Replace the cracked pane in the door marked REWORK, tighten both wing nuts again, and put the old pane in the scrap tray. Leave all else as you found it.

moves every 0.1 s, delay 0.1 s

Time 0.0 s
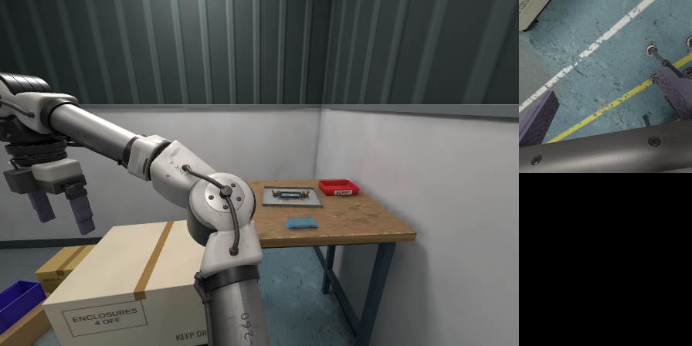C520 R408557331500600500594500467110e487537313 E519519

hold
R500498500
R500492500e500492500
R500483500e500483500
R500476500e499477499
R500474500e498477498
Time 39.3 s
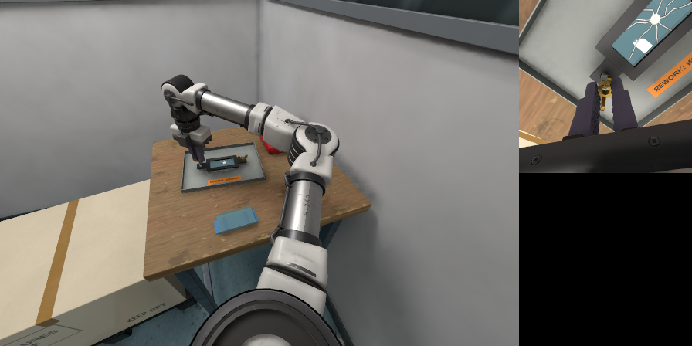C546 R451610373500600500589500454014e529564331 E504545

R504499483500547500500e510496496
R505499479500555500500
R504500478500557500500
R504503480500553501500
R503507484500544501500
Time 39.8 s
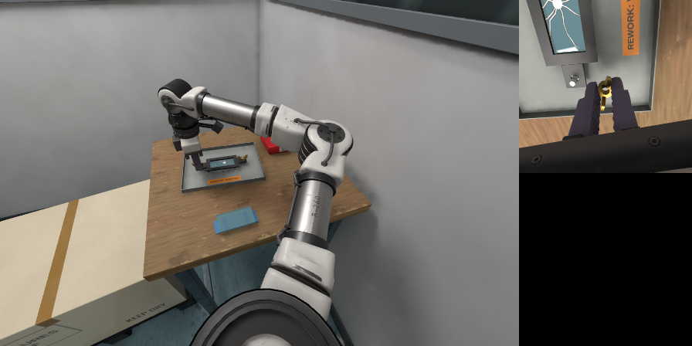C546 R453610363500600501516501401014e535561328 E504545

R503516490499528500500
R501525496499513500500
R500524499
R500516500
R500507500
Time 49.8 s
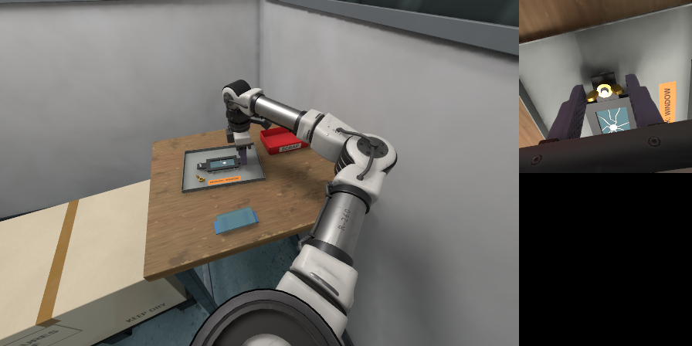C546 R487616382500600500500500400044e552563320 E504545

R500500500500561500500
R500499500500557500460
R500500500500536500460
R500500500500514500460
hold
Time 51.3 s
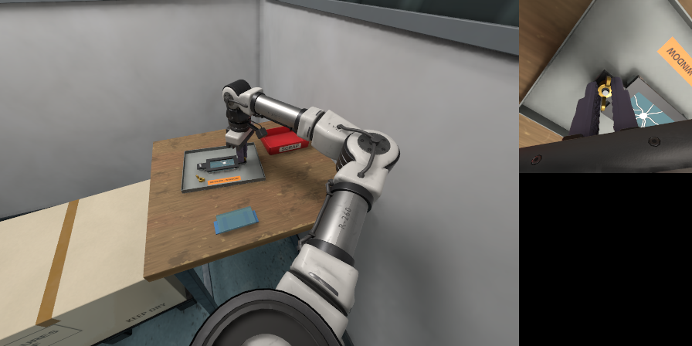C546 R487616382500600500480500402014e552563320 E504545

R500500500500438499500
R500500500500438499500
R500500499500438499500
R500500499500438500500
R500500499500438500500
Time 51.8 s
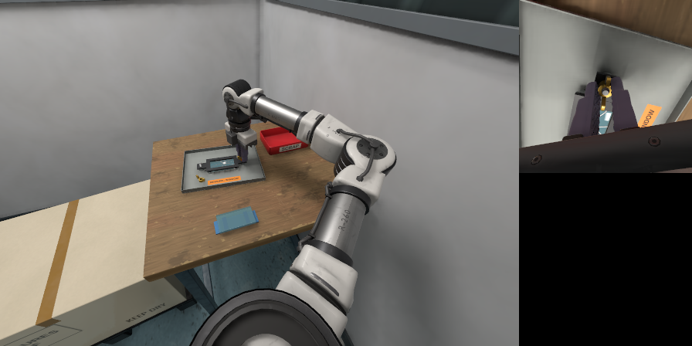C546 R487616382500600500580500440014e552565320 E504545

R500500500500438499500
R500500500500438499500
R500500500500438499500
R500500500500442499530e500508501
R500500500500463499500
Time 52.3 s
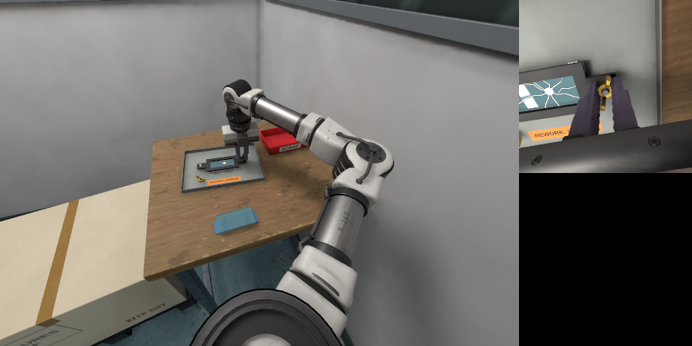C546 R487616382499600500589500545014e552568321 E504545

R500500500500486499500
hold
R500500500500500500500
hold
hold
hold
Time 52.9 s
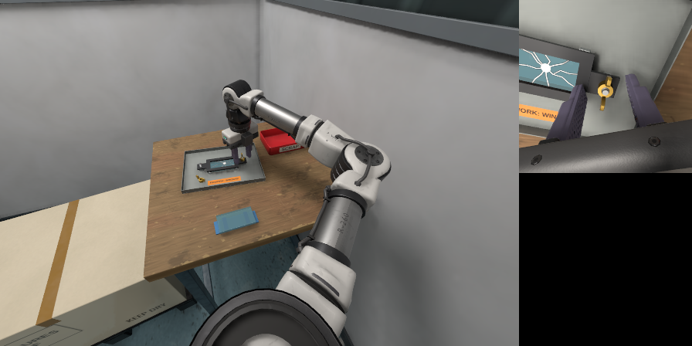C546 R487617382500600500577500564044e552569321 E504545

R500500499500524500500
R500500499500549500500
R500500500500560500500
R500500500500560501500
R500500500500560501500
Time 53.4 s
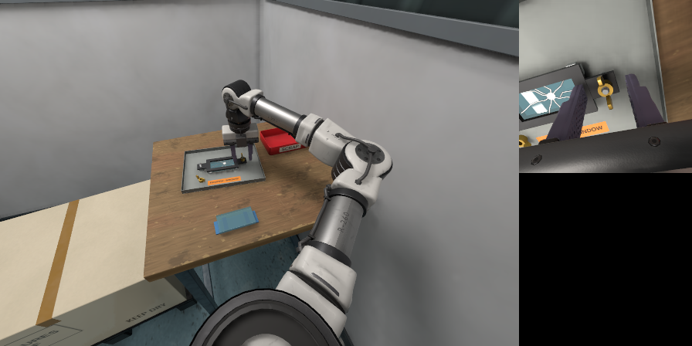C546 R487617382500600500600500492044e552568321 E504545

R500500500500560501500
R500500500500560500500
R500500500500560500500
R500500500500560500500
R500500500500560501500
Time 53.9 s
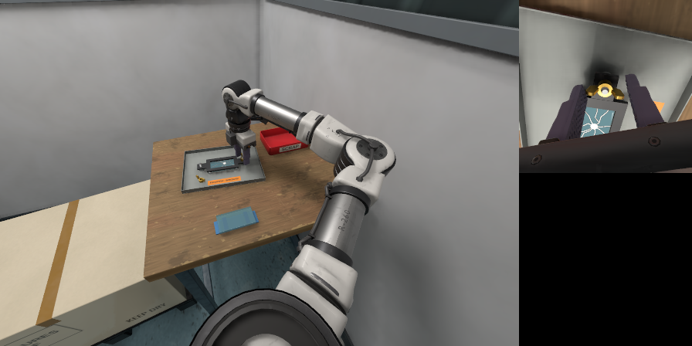C546 R487617382500600500539500408044e552564320 E504545

R500500500500561501500
R501500500500561500500
R500500500500560500500
R500500500500560500500
R500500500500560500500
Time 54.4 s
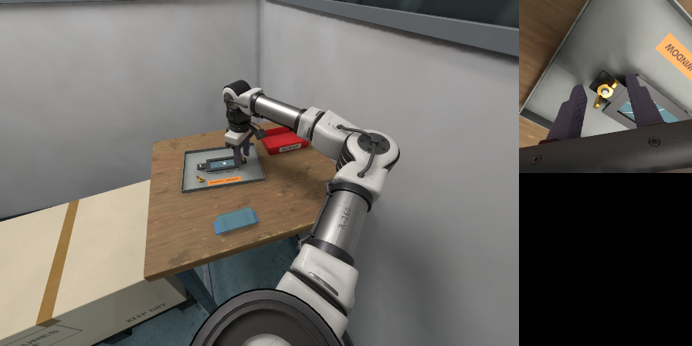C546 R487617382500600500436500423044e552561320 E504545

R500500500500560500500
R499500500501560501500
R500500500501560500500
R500500500500560500500e498494499
R500499500500560501500
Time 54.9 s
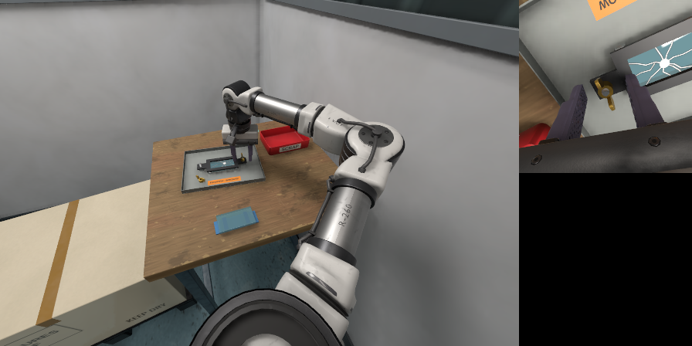C546 R487616382500600500402500521044e551556319 E504545

R500500500500561501500
R500500500500561500500
R500500500500560500500
R500500500500560501500
R500499500500560501500
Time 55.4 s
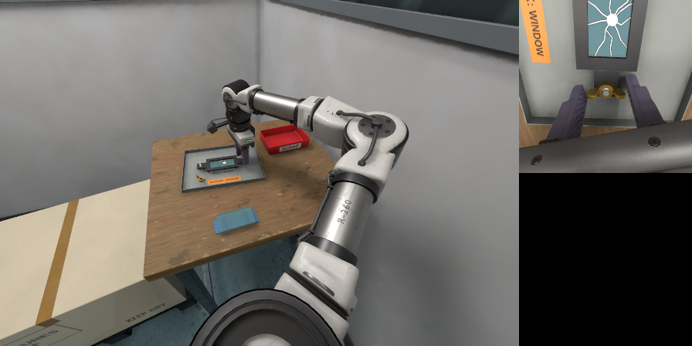C546 R487616382500600500474500597044e550550318 E504545

R500500500500558500500
R500500500500545500500
R500500500500529500460
R500500500500514500460
R500500500500504500460
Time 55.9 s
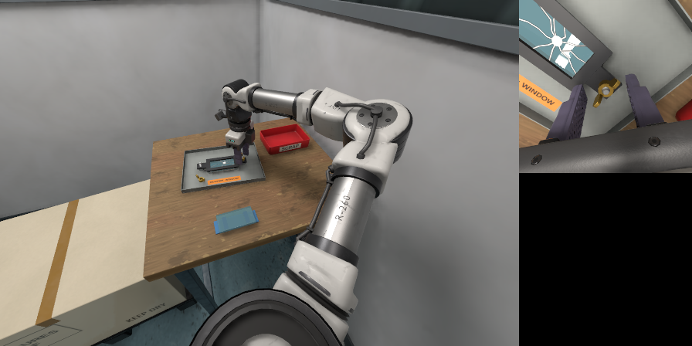C546 R487616382500600500542500591038e548545317 E504545

R500500500500500500462
hold
hold
R500500500500496500500
R500500500500475500500
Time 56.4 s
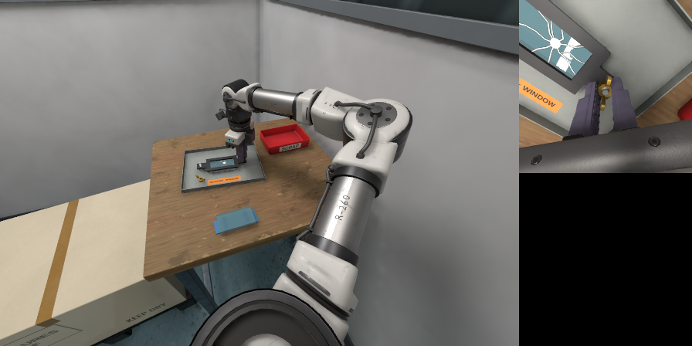C546 R487616382500600500541500591014e548546317 E504545

R500500500500452500500
R500500500500441500500
R500500500500439500500
R500500500500438499500
R500500500500438499500e503514503
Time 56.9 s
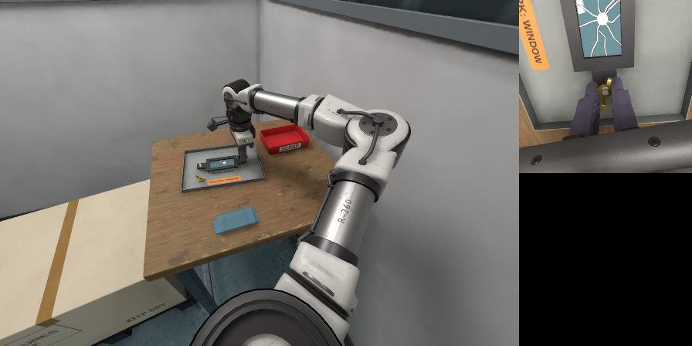C546 R487616382500600500445500584014e550551318 E504545

R500500500500438499500
R500500500500438499500
R500500500500438499500
R500500500500438499500
R500500500500438499500
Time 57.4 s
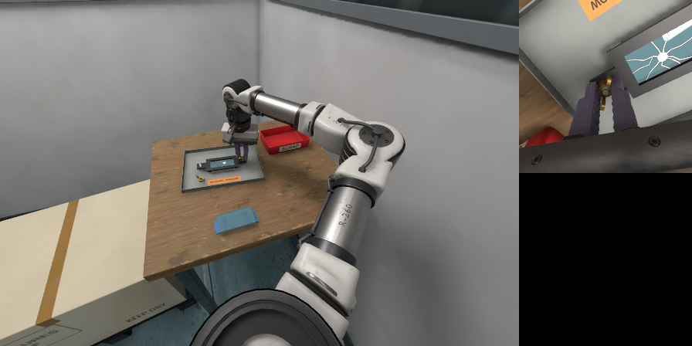C546 R487616382500600500401500487014e551558319 E504545

R500500500500438499500
R500500500500438499500
R500500500500438500500
R500500500500438500500
R500500500500438500500
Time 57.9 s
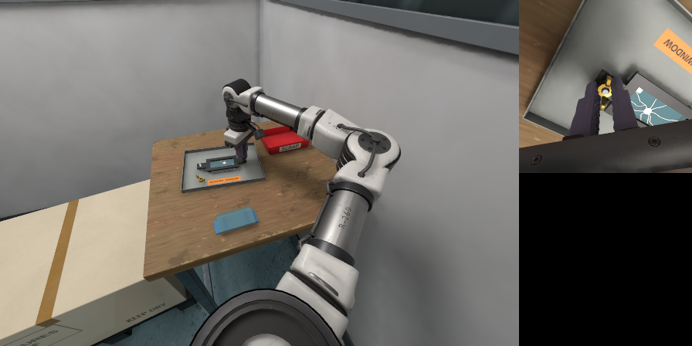C546 R487616382500600500469500405014e552562320 E504545

R500500500500438499500
R500500500500438499500
R500500500500438500500
R500500500500438500500
R500500500500438499500
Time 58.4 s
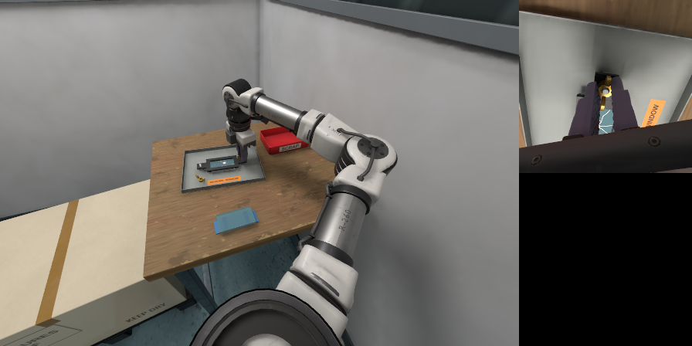C546 R487616382500600500572500431014e552565320 E504545

R500500500500438499500
R500500500500438499500
R500500500500437499500e500508501
R500500500500437499500
R500500500500442499530
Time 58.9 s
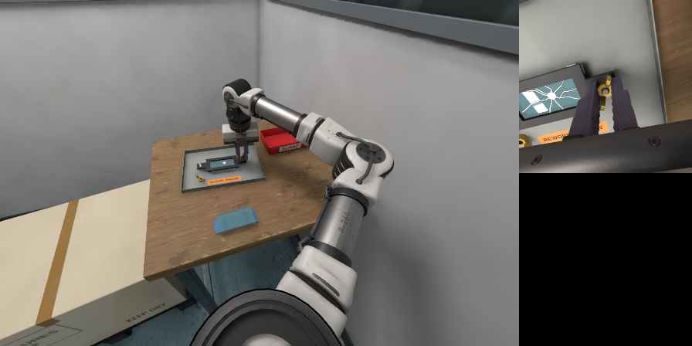C546 R487616382500600500593500536014e552568321 E504545

R500500500500463499500
hold
R500500499500498500500
hold
R500500500500500500500
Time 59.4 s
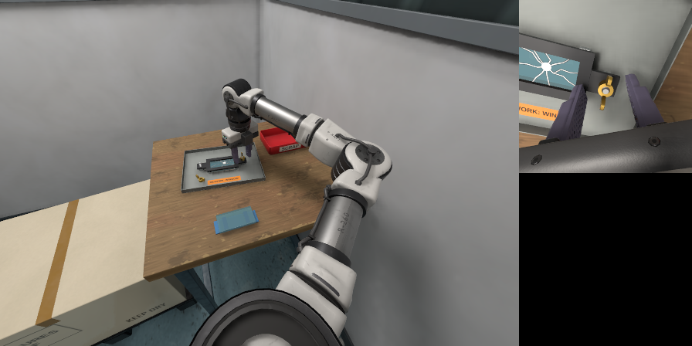C546 R487616382500600500577500564044e552569321 E504545

hold
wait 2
R500500500500524500500
R500500500500549500500
R500500500500560500500
R500500500500560501500
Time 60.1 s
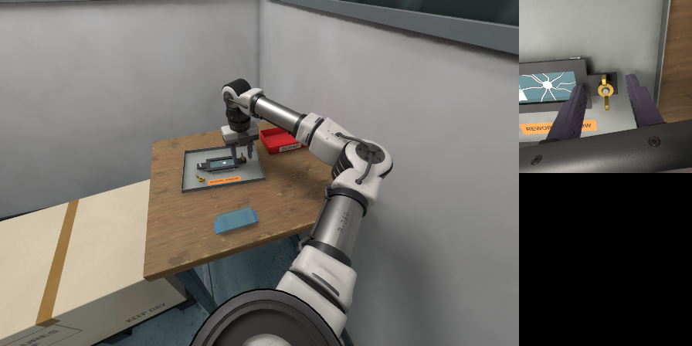C546 R487616382500600500599500514044e552567321 E504545

R500500500500560501500
R500500500500560500500
R500500500500560500500
R500500500500560500500e501499499
R501500500500560500500
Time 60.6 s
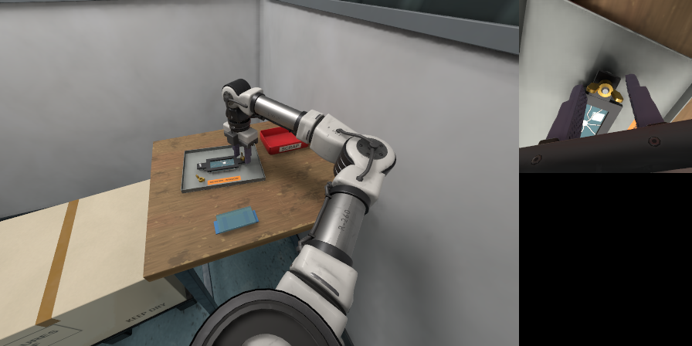C546 R487616382500600500558500419044e552565320 E504545

R500500500500561500500
R500500500501561500500
R500500500501560501500
R500500500500560501500
R500500500500560501500
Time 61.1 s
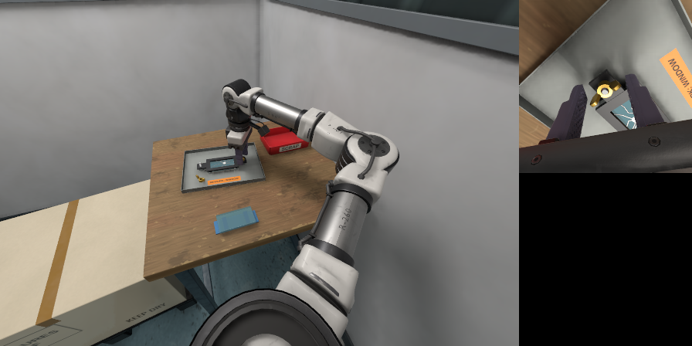C546 R487616382500600500454500411044e552562320 E504545

R500500500500560500500
R500500500500560500500
R500500500500560500500
R500500500500560500500
R500500500500561501500
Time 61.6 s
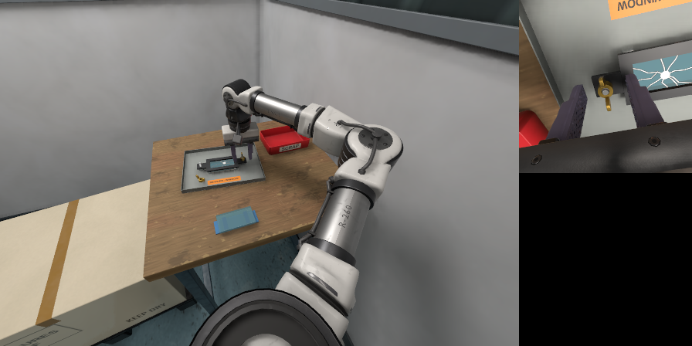C546 R487616382500600500400500499044e551557319 E504545

R500500500500561501500
R500499500500560500500
R500500500500560500500
R500500501500560500500
R500500500500560500500
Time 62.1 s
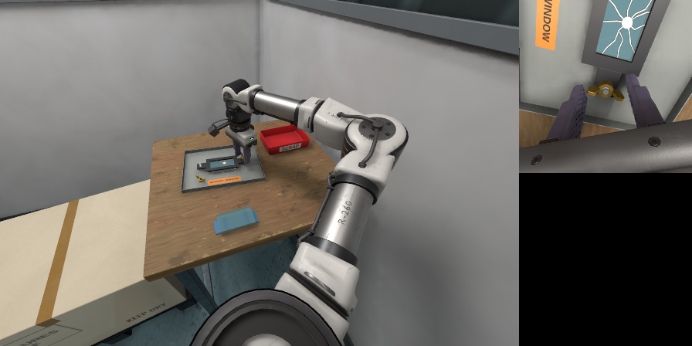C546 R487616382500600500454500589044e550552318 E504545

R500499500500560500500
R500500499500558501500e498492498
R500500500500545501500
R500501500500529500460
R500500500500514500460
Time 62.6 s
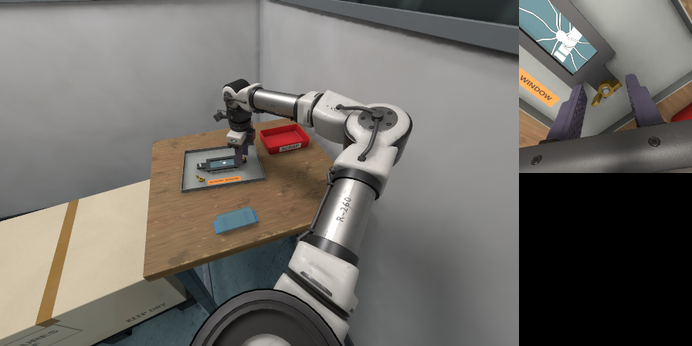C546 R487616382500600500539500592044e549547317 E504545

R499499500500505500460
R500500500500501500460
hold
R500500500500499500500
R500500500500495500500
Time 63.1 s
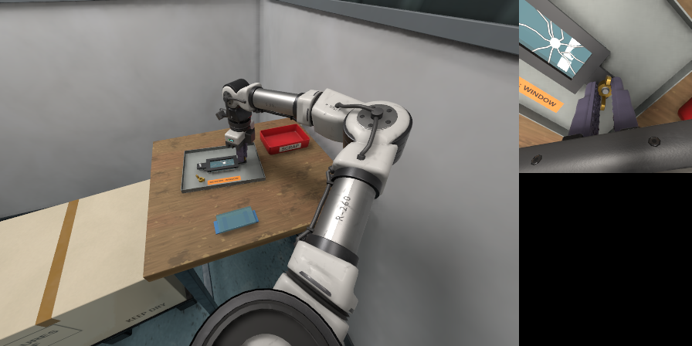C546 R487616382500600500543500590014e548546317 E504545

R500500500500475500500
R500500500500452500500
R500500500500440500500
R500500500500439499500
R500500500500439499500
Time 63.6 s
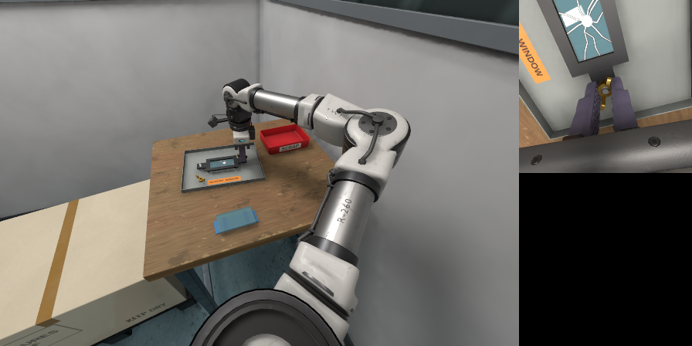C546 R487616382500600500465500594014e550551318 E504545

R500500500500438500500
R500500499500438500500
R500500499500438499500
R500500499500438499500
R500500500500438500500
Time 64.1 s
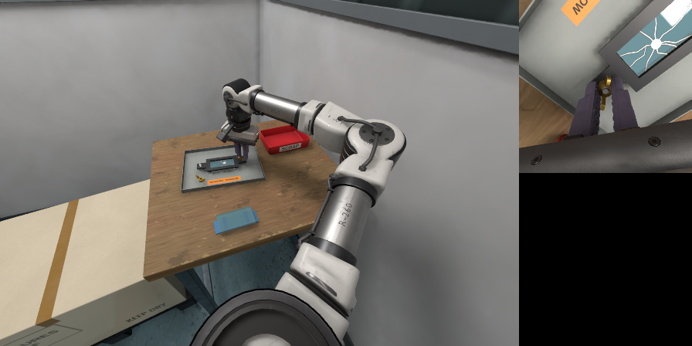C546 R487616382500600500400500510014e551556319 E504545

R500500500500438500500
R500500500500438499500
R500500500500438499500
R500500500500438499500
R500500500500438500500
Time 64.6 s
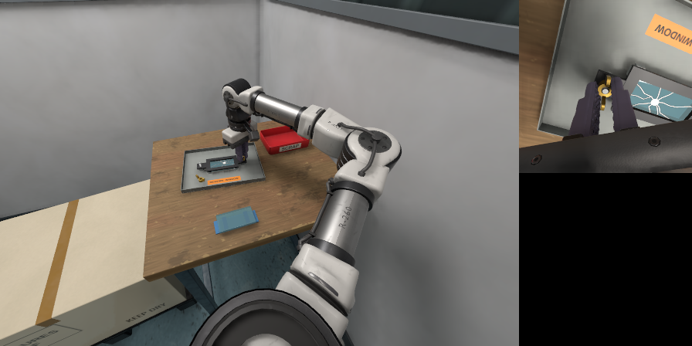C546 R487616382500600500448500414014e552561320 E504545

R500500500500438500500
R501500500500438499500
R500500500500438499500
R500500500500438499500
R500500500500438500500
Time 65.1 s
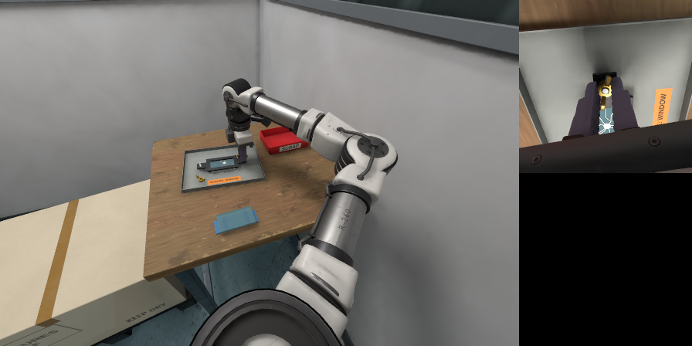C546 R487616382500600500555500416014e552564320 E504545

R500500500500438500500
R501500500500438499500e500508501
R500500500500437499500
R500500500500438500500
R500500500500438500500
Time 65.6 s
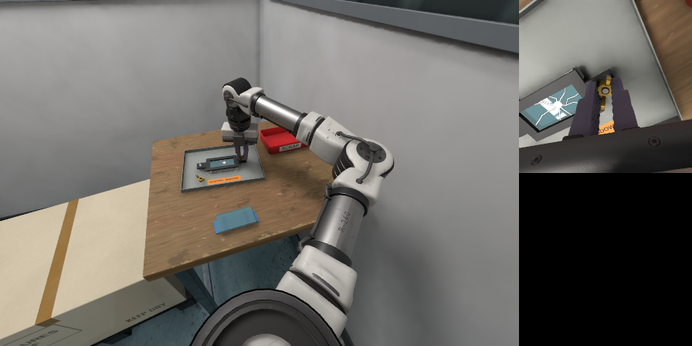C546 R487615382500600500599500513014e552567321 E504545

R500500500500442499530
R500500500500463499500
R500500500500485500500
hold
hold
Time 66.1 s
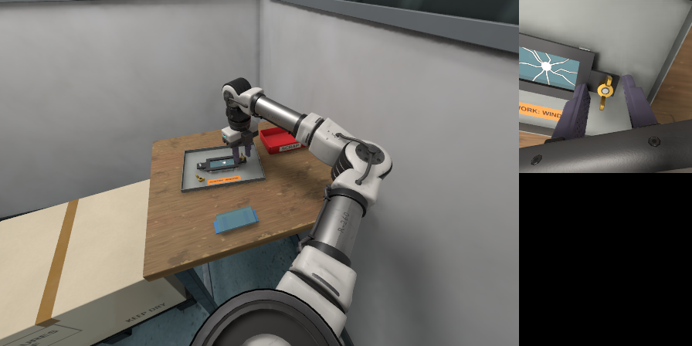C546 R487615382500600500577500564044e552568321 E504545

hold
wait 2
R500500500500525500500
R500500500500549500500
R500500500500559500500
R500500500500560500500
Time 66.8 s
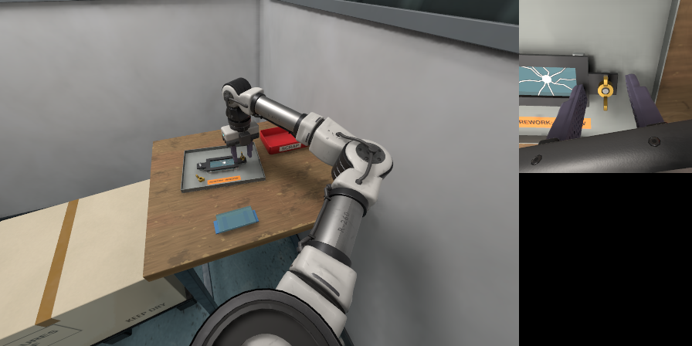C546 R487615382500600500597500525044e552567321 E504545

R500500500500561500500
R500500500501560501500e502499499
R500500500501560501500
R500500500500560500500
R500500500499560500500
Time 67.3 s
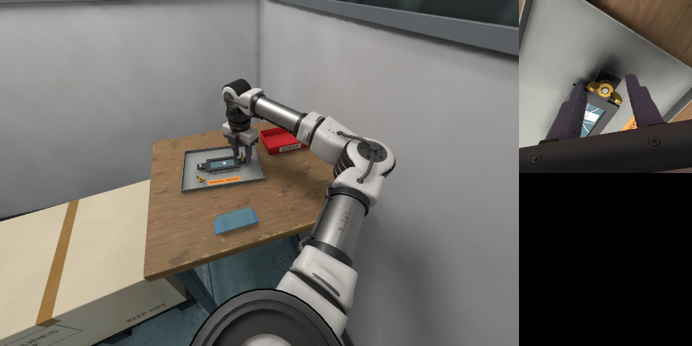C546 R487616382500600500566500425044e552566320 E504545

R500500500500560501500
R500500500500561501500
R500500500500561500500
R500500500500560500500
R500500500500560500500
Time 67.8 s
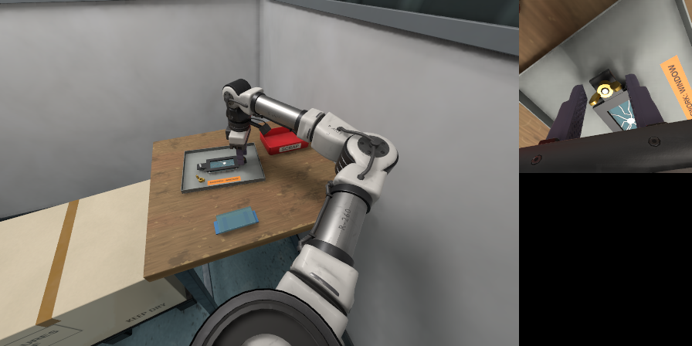C546 R487616382500600500464500407044e552562320 E504545

R501499500500560500500
R500500500500560500500
R500500500500560500500
R500500501501560500500
R500500500501561500500
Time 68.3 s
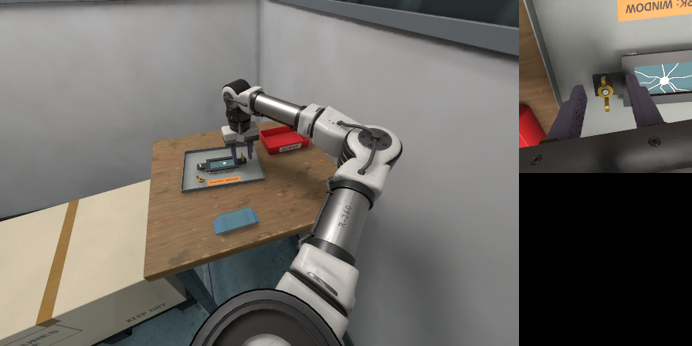C546 R487616382500600500401500489044e551557319 E504545

R500500500500561501500
R500499500500560501500e500495498
R500500500500560500500
R500500500500560500500
R500500500500560500500
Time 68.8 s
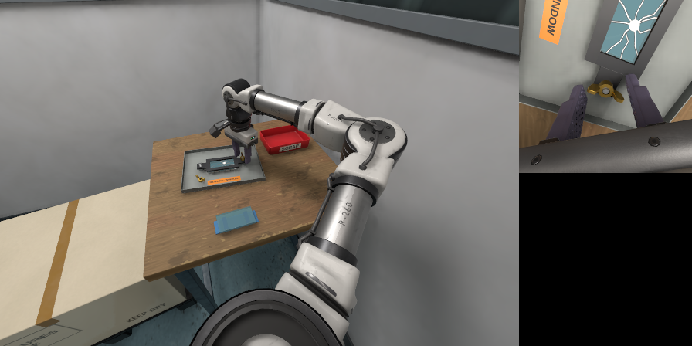C546 R487616382500600500445500583044e550552318 E504545

R500500500500560501500
R500500500500558501500
R500500500500545500500
R500500500500529500460
R500500500500514500460
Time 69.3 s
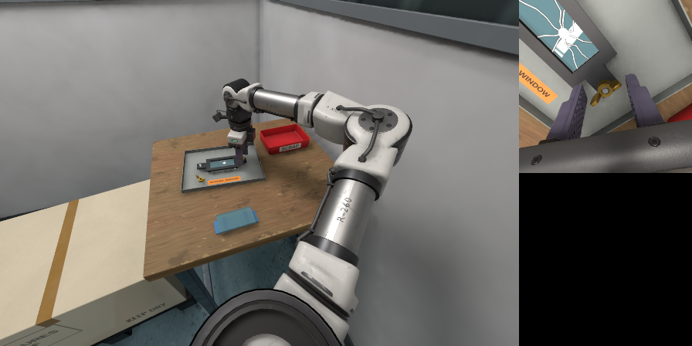C546 R487616382500600500535500594044e549547317 E504545

R500500500500505500460
hold
R500500500500499500465
hold
hold
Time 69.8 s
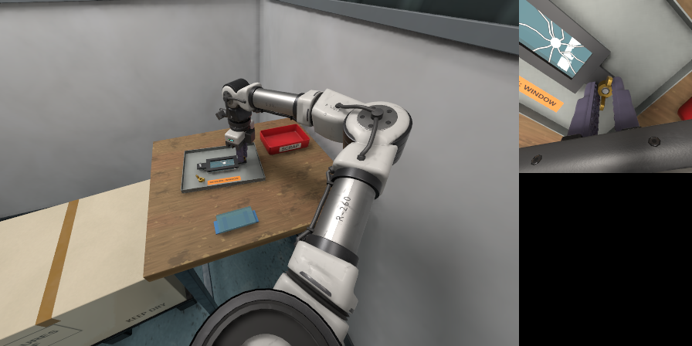C546 R487616382500600500542500591014e549547317 E504545

hold
R500500500500496500500
R500500500500476500500
R500500500500454500500
R500500500500443500500
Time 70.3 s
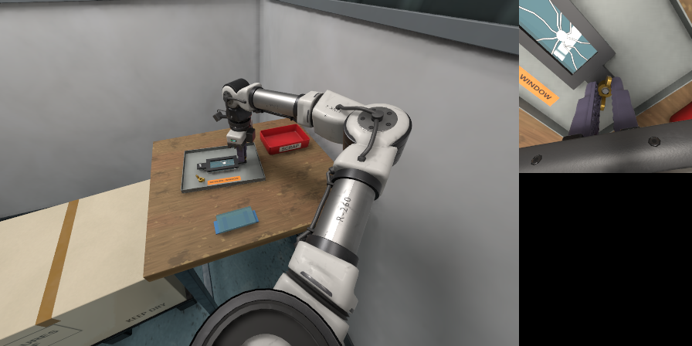C546 R487616382500600500510500599014e549549317 E504545

R500500500500441500500
R500500500500440499500
R500500500500440499500
R500500500500440500500
R500500500500440500500
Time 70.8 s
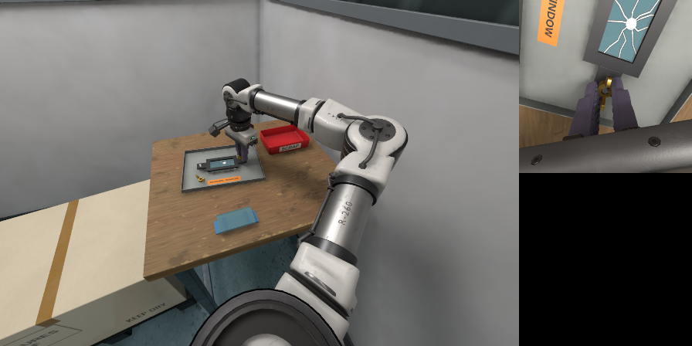C546 R487616382500600500417500556014e551555318 E504545

R500500500500440499500
R500500500500440499500
R500500500500440499500
R500500500500440499500
R500500500500440499500
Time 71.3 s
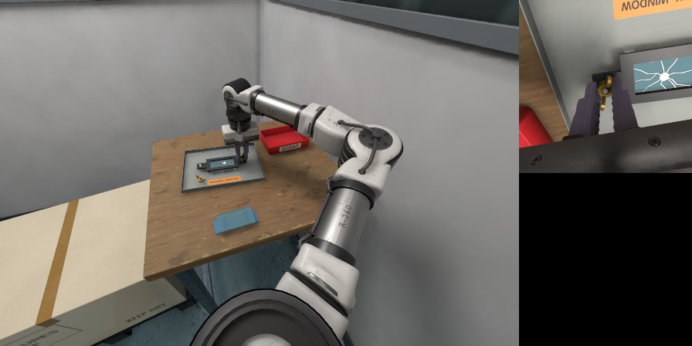C546 R487616382500600500412499452014e551559319 E504545

R500500500501440499500
R500500500501440500500
R500500500500440500500e501509501
R500500500500440500500
R500500500500440500500
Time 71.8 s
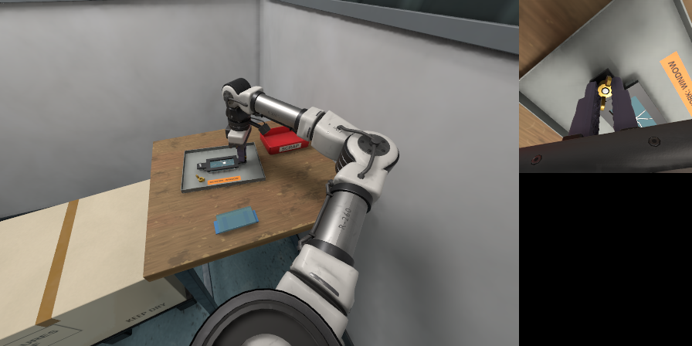C546 R487615382500600500501500400014e552563320 E504545

R500500500500440499500
R500500500500440499500
R500500500500440500500
R500499500500444500500
R500498500500464500500
